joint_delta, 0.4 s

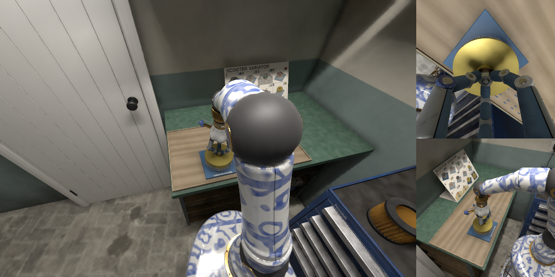R joints -36 14 -36 112 10 57 65, 451 28 101, 0 0 -100, 34 -94 0, 17, tips 0 -16 146, 15 8 146, -14 8 146. Torso joints 480. Base. Head -8 47. Camera 19 140 645, 68 -10 -73, -14 -99 0

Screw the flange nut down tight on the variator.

R482505479498507504659504t500497500i502502500m498500500 B500500500 E500500
